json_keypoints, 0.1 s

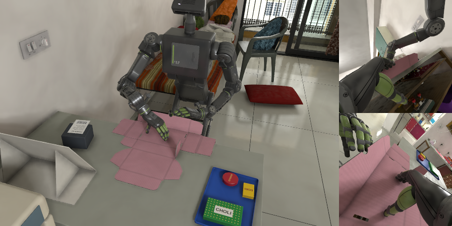R 481 -27 795, 2 3 -100, 7 100 3, 96, tips 15 -10 123, 21 104 125, 3 103 125, -12 105 122, -28 103 103. L 303 26 779, 60 -62 -50, -39 32 -86, 96, tips 15 12 123, 21 -105 124, 4 -106 125, -12 -106 122, -28 -100 104. Base. Camera 1591 382 1703, -80 -25 -55, -31 95 3
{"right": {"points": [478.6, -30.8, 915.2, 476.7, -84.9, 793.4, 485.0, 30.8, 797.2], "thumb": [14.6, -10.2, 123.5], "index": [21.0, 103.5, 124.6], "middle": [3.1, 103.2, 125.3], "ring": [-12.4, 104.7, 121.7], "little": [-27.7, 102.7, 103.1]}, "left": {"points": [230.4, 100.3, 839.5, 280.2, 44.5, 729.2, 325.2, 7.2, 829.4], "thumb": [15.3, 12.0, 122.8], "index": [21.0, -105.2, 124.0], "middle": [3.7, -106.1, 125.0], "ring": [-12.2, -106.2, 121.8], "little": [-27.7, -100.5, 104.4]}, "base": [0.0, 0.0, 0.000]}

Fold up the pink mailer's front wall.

{"right": {"points": [477.8, -33.1, 904.5, 475.7, -78.2, 782.1, 482.9, 23.7, 787.2], "thumb": [13.3, 4.6, 126.2], "index": [21.0, 103.6, 124.5], "middle": [3.3, 100.7, 125.6], "little": [-27.8, 103.8, 103.2]}, "left": {"points": [262.1, 100.5, 850.2, 312.4, 45.1, 739.9, 356.9, 7.4, 840.2], "thumb": [16.0, 11.9, 122.9], "index": [21.1, -105.6, 124.2], "middle": [3.7, -106.2, 125.0], "ring": [-12.3, -108.4, 121.2], "little": [-28.1, -105.4, 101.5]}, "base": [0.0, -0.1, 0.000]}
